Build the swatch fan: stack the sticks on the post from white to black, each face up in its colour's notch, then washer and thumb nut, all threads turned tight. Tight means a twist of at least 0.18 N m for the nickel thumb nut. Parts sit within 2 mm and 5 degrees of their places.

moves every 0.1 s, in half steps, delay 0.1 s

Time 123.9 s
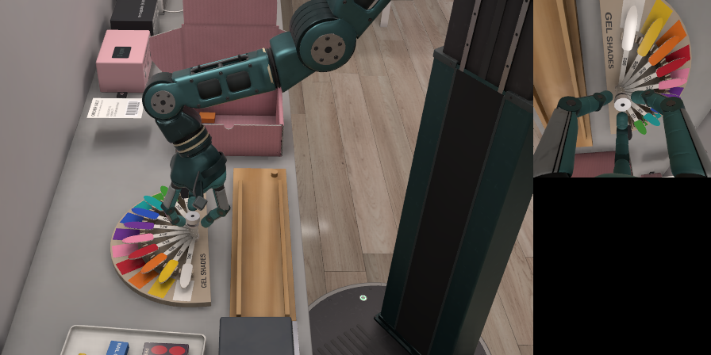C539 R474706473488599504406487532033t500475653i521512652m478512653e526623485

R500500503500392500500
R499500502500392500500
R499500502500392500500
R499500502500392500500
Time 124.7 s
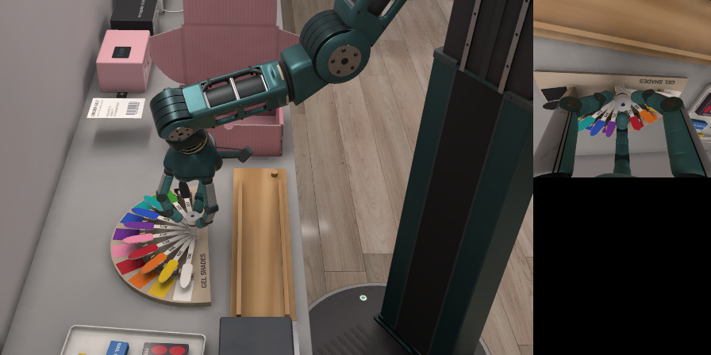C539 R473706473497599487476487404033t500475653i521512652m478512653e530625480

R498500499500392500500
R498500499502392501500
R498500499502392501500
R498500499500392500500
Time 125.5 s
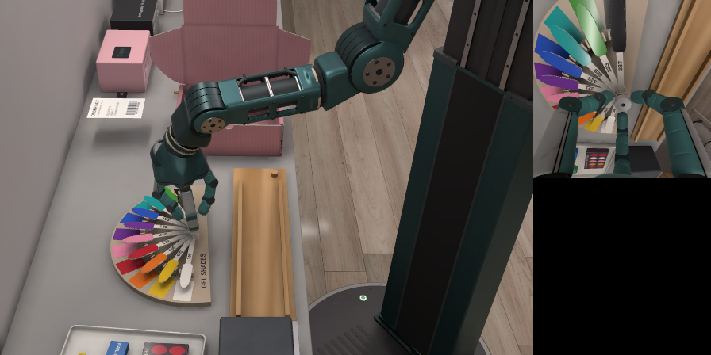C539 R473706473513599497596487476033t500475653i521512652m478512653e545632485

R500504500500460500500
R502504501500480500500
hold
R503500500
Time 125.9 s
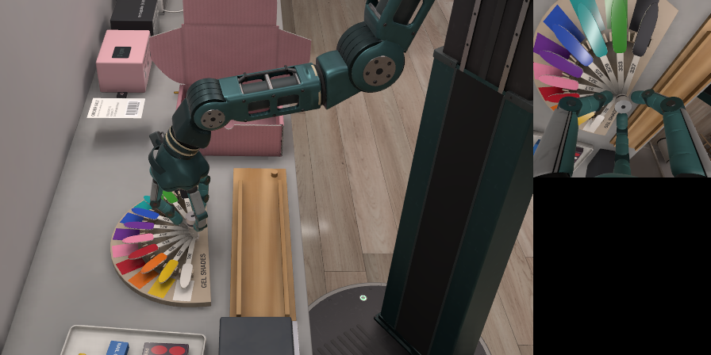C539 R473707473514599500599486501033t500475653i521512652m478512653e546632486

hold
Rt500504500i498499500m503499500
Rt500506500i496498500m504497500
Rt500506500
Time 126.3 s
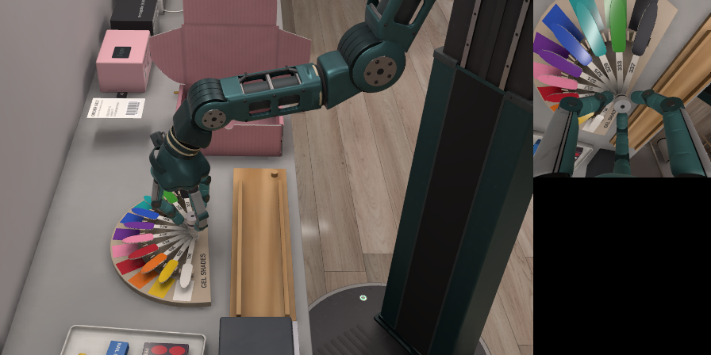C539 R473707473514599500599486501030t500477653i520512652m479512653e546633486

Ri496498500m504498500
Rt500503498i497498498m503498498
Rt500506497i494496497m507496497
R500500500500502500500t500508496i491495495m510494495
R499500502500518500500t500508496
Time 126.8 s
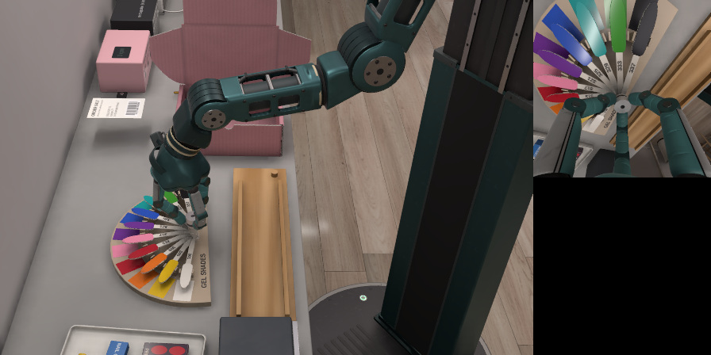C539 R473707473514599500599486500021t500481652i517510652m483510652e546633486

R499498502500538500500t500509496i491495495
R499498502500562500500t500508497i491495496
R497498503502582501500
R500498503502598501500
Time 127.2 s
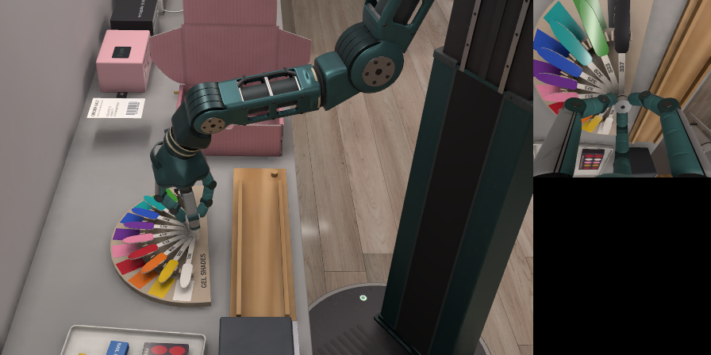C539 R473707473513599495593486465020t500482652i516509651m484509652e545632485

R500498503502606501500
R500498503500610500500
R503498503500610500500
R503498503500610500500
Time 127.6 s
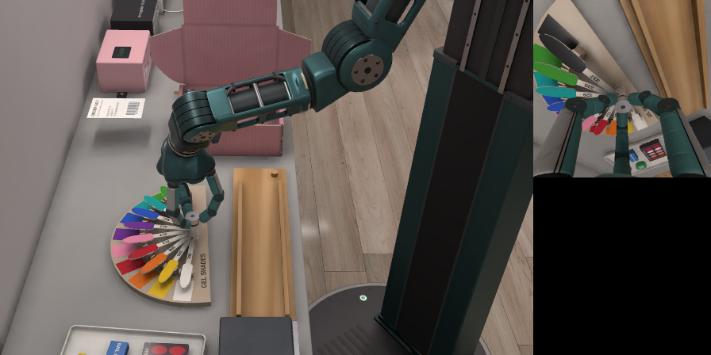C539 R473707473505599488540487409020t500482652i517510652m483510652e540630482

R503498500498610499500
R503498500498610499500
R503498500500610497500
R503498500501610498500
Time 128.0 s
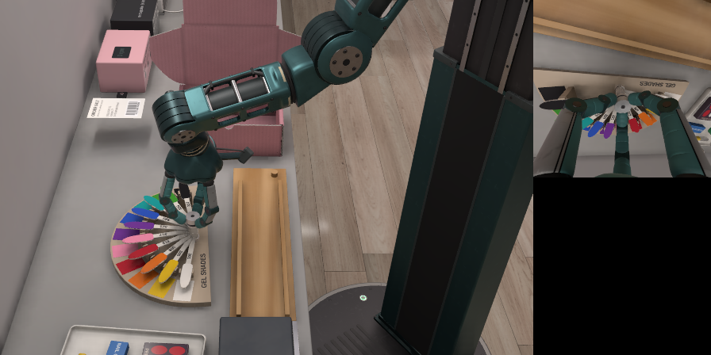C539 R474707473494599488460487409021t500482652i517510652m483510652e531626480

R503500497500610500500
R503498497500610500500
R501498498497610500500
R501500498497610500500m510494495
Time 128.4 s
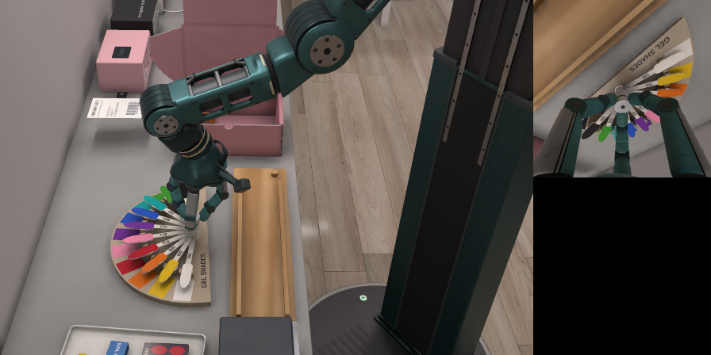C539 R474707473487599497406487469021t500482652i516509652m483510652e524622481

R500498497500610500500
R500498497500610500500
R500500497499610502500
R500498497499610502500
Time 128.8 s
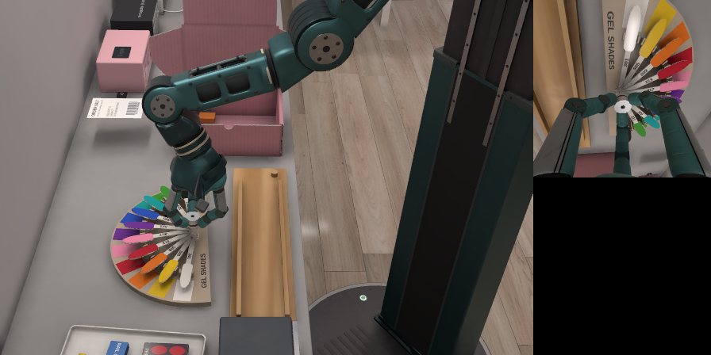C539 R474707473489599507414487549020t500482652i516509652m484509652e525623485

R498498499500610500500
R497500497498610499500
R497498497499610502500
R496498499500610503500
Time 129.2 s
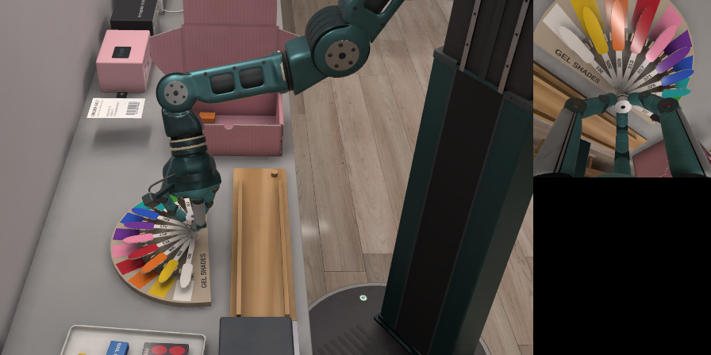C539 R474707473498599513478487597020t500482652i516509652m483510652e532627487

R496498499499610502500
R497498500500608500500
R497500500502606501500
R497500500502598501500
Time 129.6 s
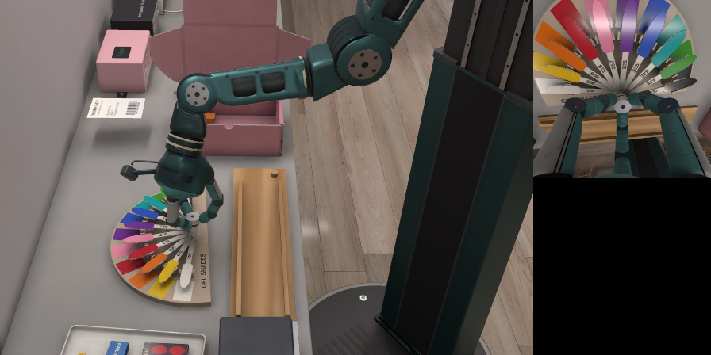C539 R473707473508599511556487581020t500482652i516509652m484510652e541631488

R499498502500584500500
R499500502500560500500
R502500501501538498500
R502498501501520498500
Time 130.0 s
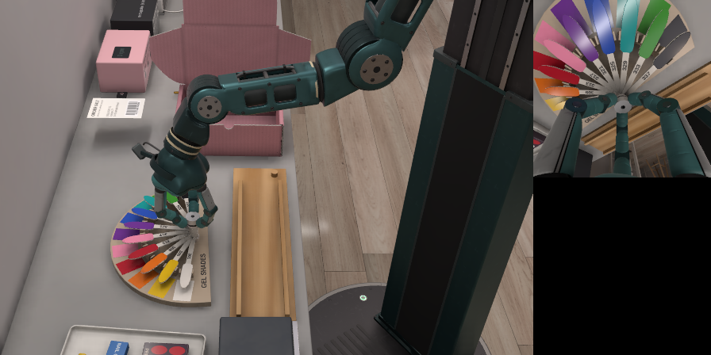C539 R473707473512599505591487540020t500482652i516510652m484510652e545632487

R500500500
hold
hold
R500500500500498500500t500506498i493496497m508496496
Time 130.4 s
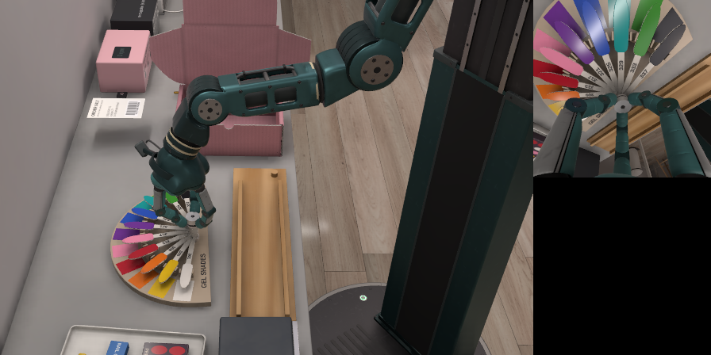C539 R473707473513599504593486534020t500482652i516510652m484509652e545632487

R502500501500496500500t500502499i498499499m503498499
R502498501500494500500t500499500i501500500m499500500
R500500500500494500500t500499500i501501500m499501500
R500500500500494500500t500499500i502501500m498501500
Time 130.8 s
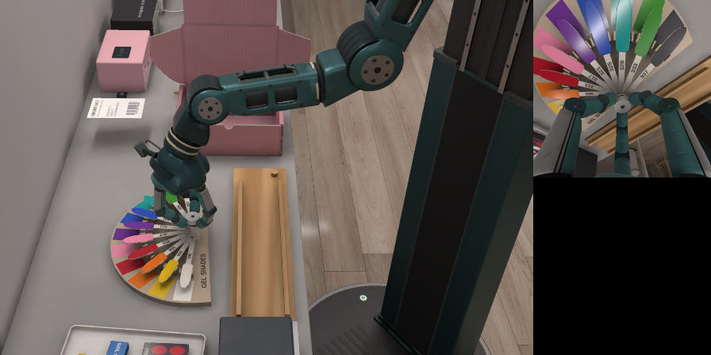C539 R473707473513599505592486538023t500481653i518510652m482510653e546632487

R500498500500492500500t500498500i502501500m498501500
R501496498500478500500t500496500i503502500m497502500
R501496498500460500500t500496500i502501500
R500496497500438500500
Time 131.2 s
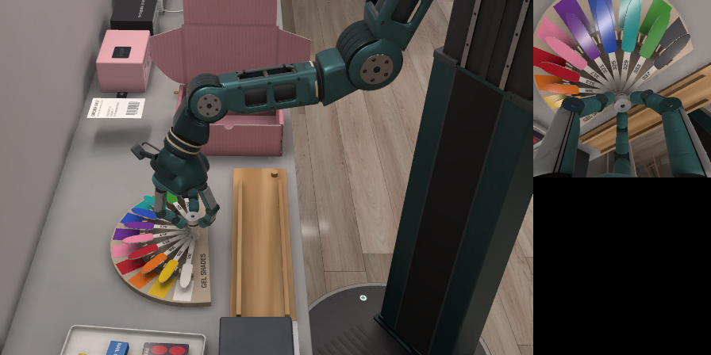C539 R473707473512599507586486549029t500478653i520512652m480512652e545632487

R500496497499418502500t500498500i501501500
R501498498499404502500
R503500500500396500500
R503500500500392500500
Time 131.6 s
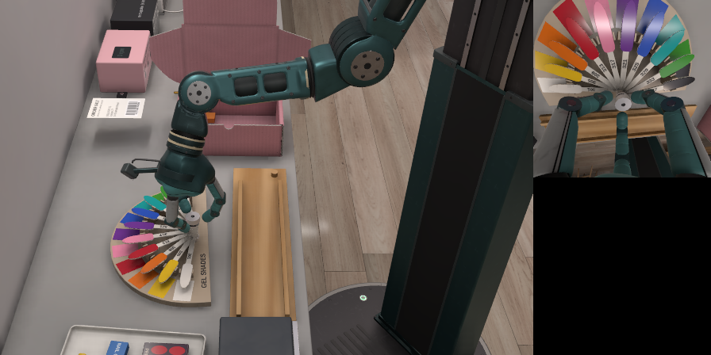C539 R474706472505599512539487591033t500475653i521512652m479512652e542631488

R501500498500392500500
R502500501500392500500
R502500501500392500500
R502500501501392498500
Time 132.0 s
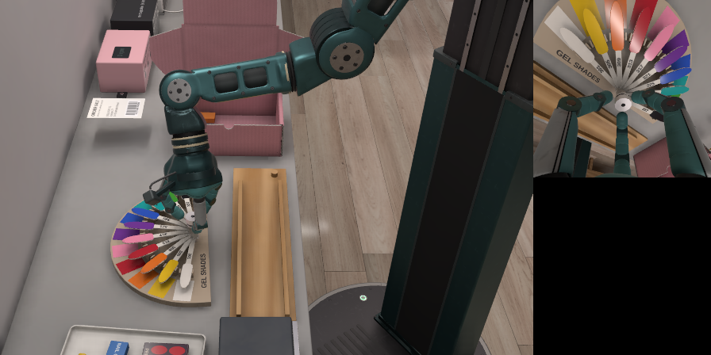C539 R474706473494599512460487591033t500475653i521512652m479512652e534628488

R503500503501390498500
R502498501498392499500
R500498503498392499500
R499500502500392500500
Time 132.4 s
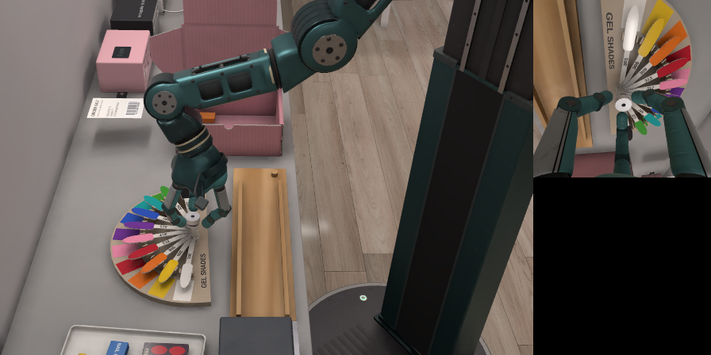C539 R474706473487599504406487532033t500475653i521512652m479512652e527623485

R500500503500392500500
R499500502500392500500
R499500502502392501500
R500500500502392501500
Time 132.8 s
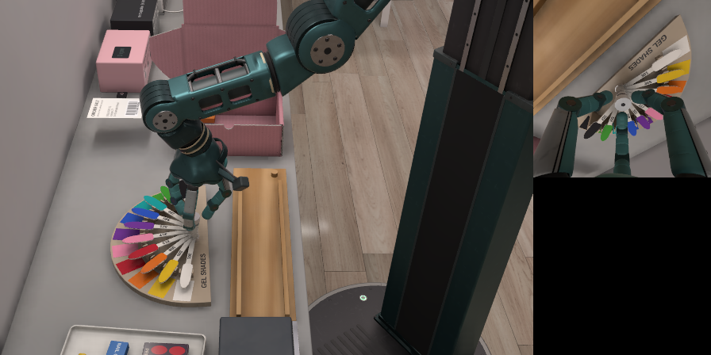C539 R474706473488599493413487453033t500475653i521512652m479512652e525622482

R499500502500392500500
R499500502501392498500
R497500500502390501500
R498500499502390501500
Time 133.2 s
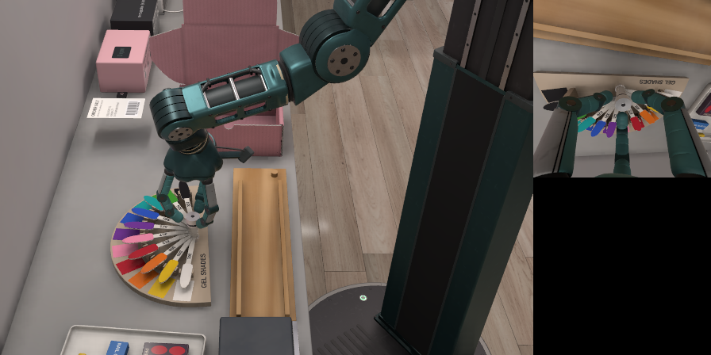C539 R474706474497599487475487404033t500475653i521512652m479512652e530625480

R498500499500392500500
R498500499500392500500
R497500500500392500500
R498500499500394500500
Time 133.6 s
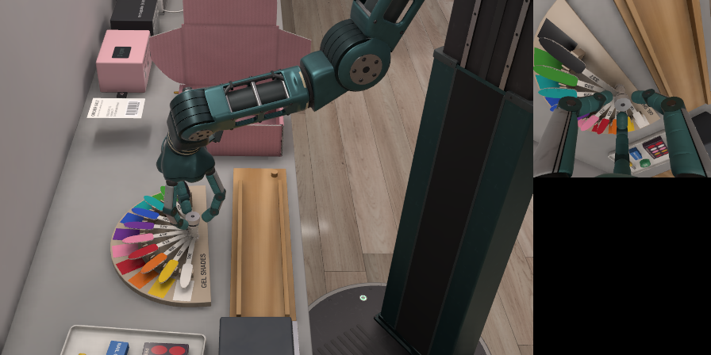C539 R473706473508599489554487417033t500475653i521512652m479512652e539630482

R498500499499394502500
R501502498499404502500
R501504498500418500500
R501504498500440500500
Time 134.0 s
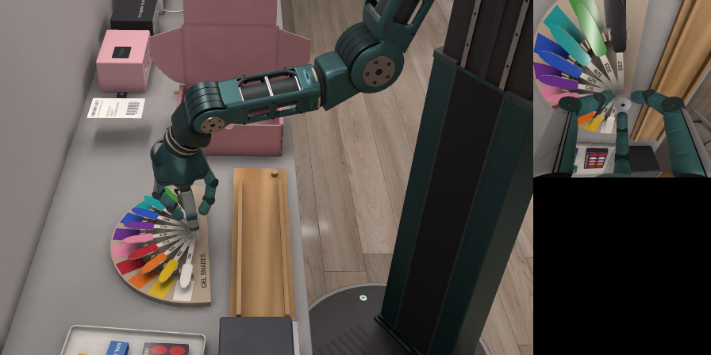C539 R473707473513599497596486476033t500475653i521512652m479512652e545632485

R502504501500462500500
R502504501500480500500
hold
hold
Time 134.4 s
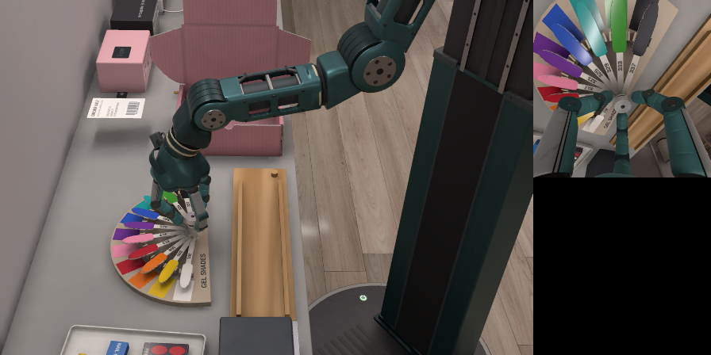C539 R473707473514599500599486501033t500475653i521512652m479512652e546633486

hold
Rt500506500i497498501m504497500
hold
Rt500506500i496498500m504497500
Rt500502499m502499499
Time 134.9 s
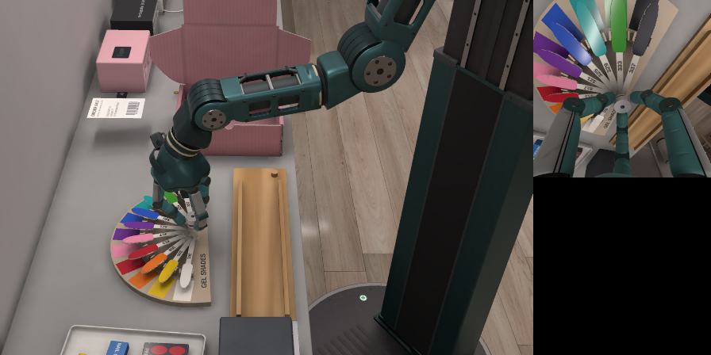C539 R473707473514599500599486501026t500480653i519511653m482511653e546633486

Rt500504497i494497497m505497497
Rt500507496i491495495m509495495
R500498500500510500500t500509496i490494495m510494495
R499498502500528500500t500508497i491495496
R499498502500552500500
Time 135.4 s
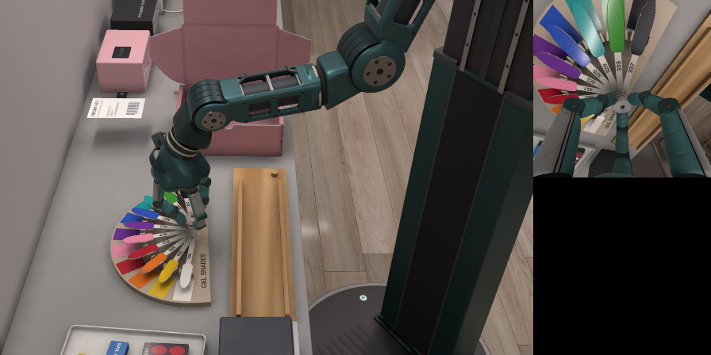C539 R473708473514599499599486495021t500481652i516509651m484509651e546633486

R499496502502574501500
R500498503502590501500
R500498503502602501500
R500498503500608500500
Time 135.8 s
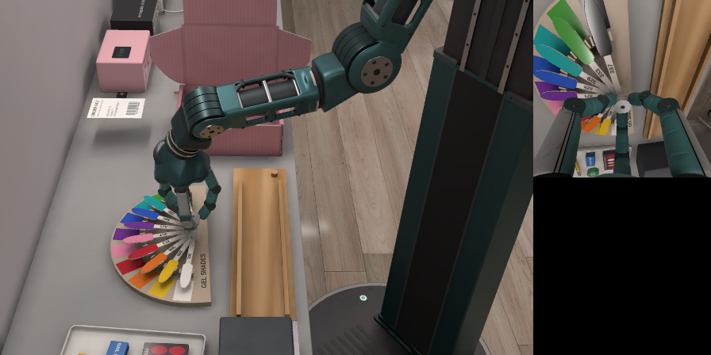C539 R473708473511599492580487441021t500482652i516509652m483510652e544632484

R503498503500610500500
R503498503500610500500
R503498503500610500500
R504498501500610500500
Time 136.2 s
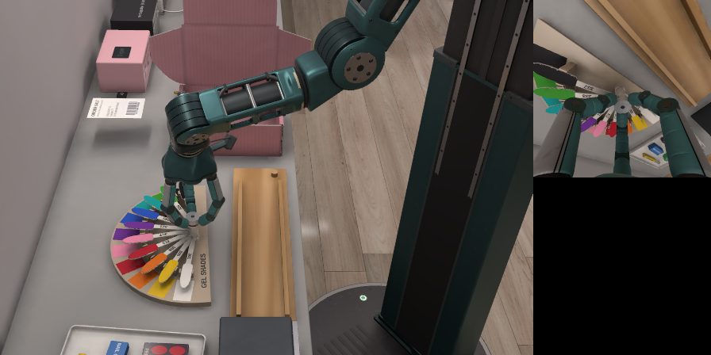C539 R474708473501599487510487401021t500482652i516509652m483510652e537628481

R503498500500610497500
R503498500498610499500
R504498498500610500500
R503498497500610500500
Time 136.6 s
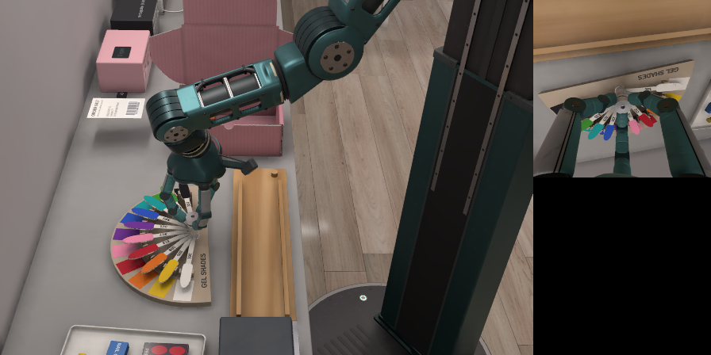C539 R474708473491599490434487426021t500482652i516509652m483510652e528624480

R503498497498610499500
R503498497498610499500
R501498498498610499500
R500498497500610500500
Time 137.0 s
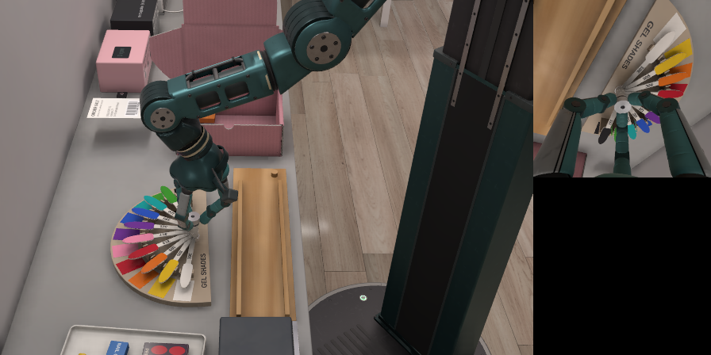C539 R474708473487599500401487500021t500482652i516509652m483510652e524621482

R500498497500610500500
R500498497499610502500
R500498497499610502500
R500498497500610500500
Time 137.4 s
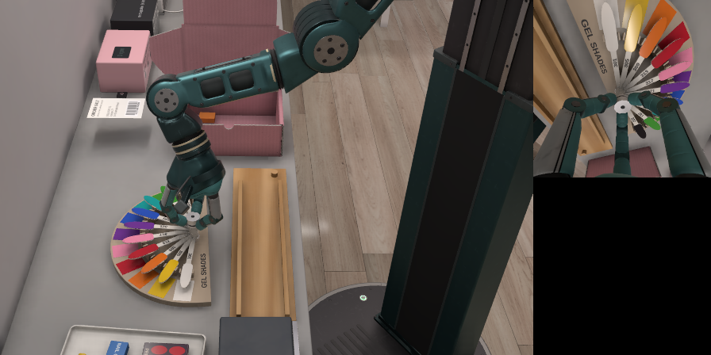C539 R474708473491599510433487573021t500482652i516509652m483510652e528624486

R497498497500610500500
R497498497499608502500
R497498497500608503500
R497498500500610503500
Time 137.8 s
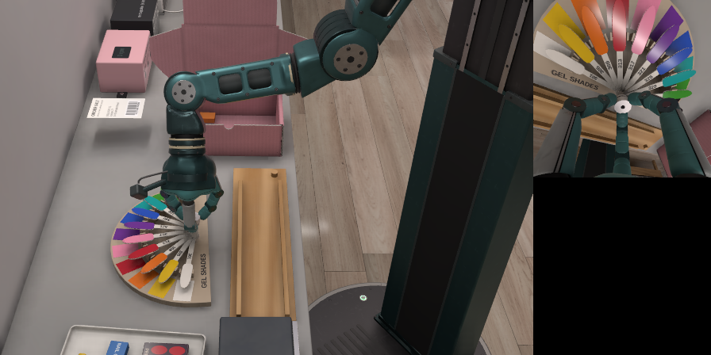C539 R474708473502599513509487599021t500482652i517510652m483510652e536629488

R496498502502610501500
R496498502502604501500
R499498502502590501500
R499498502502572501500
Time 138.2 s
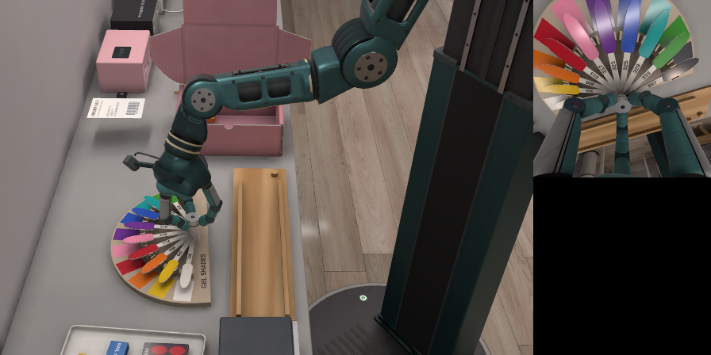C539 R473708473511599508576486563021t500482652i516509652m484510652e543632488

R499498502502550501500
R502498501502530501500
hold
R500498500501502498500
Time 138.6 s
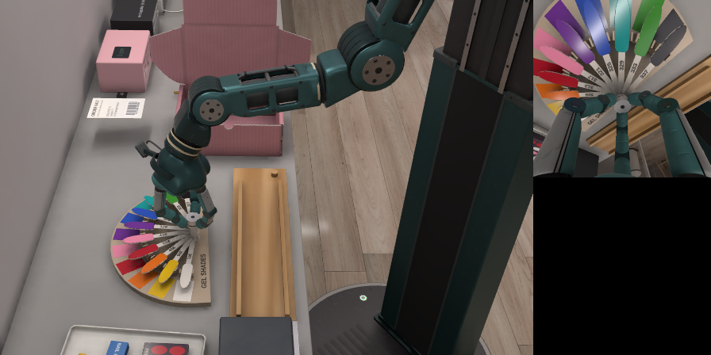C539 R473708473512599505593487535021t500482652i516509652m484509652e546633487

hold
hold
R502498501500498500500t500503499i495498498m505497498
R502498501500496500500t500501500i499500500m501500500
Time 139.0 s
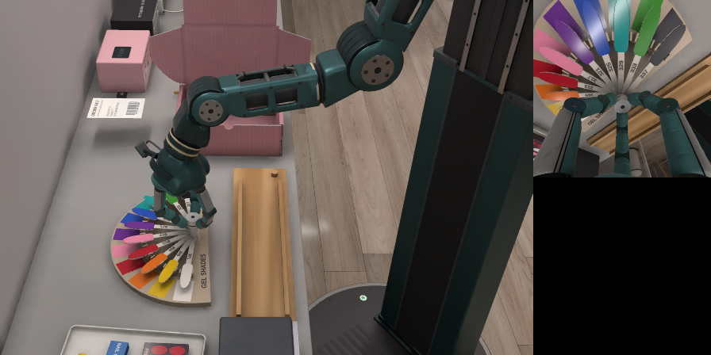C539 R473708473513599505593486535021t500482652i516510652m484510652e546632487

R500500500500494500500t500499500i501501500m499500500
R500500500500494500500t500499500i502501500m499501500
R502498501500494500500t500498499m498501499
R500498500500492500500t500497500i502501500m498501500
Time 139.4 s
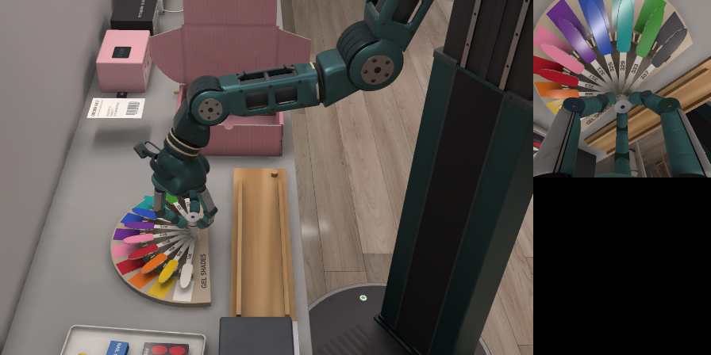C539 R473707473512599506591486539025t500480652i518511652m482511652e545632487

R501498498500478500500i502501500m498501500
R500496497500460500500t500498500i502501500
R500496497499438502500t500498500i502501500
R501496498497420500500m499501500
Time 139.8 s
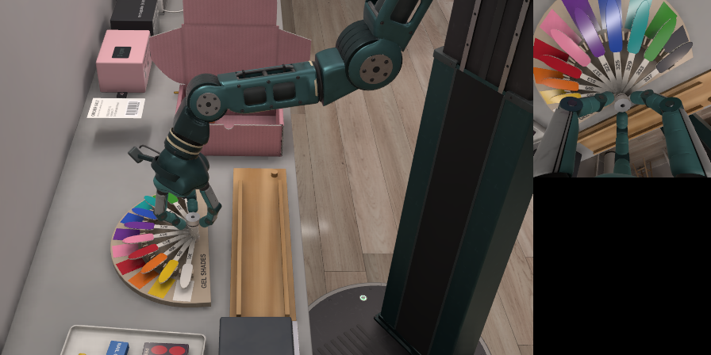C539 R473707473511599508580486559030t500477652i520512652m480512652e545632487

R501498498500404500500
R501498498500396500500t500499500
R503500500500392500500
R503500500500392500500
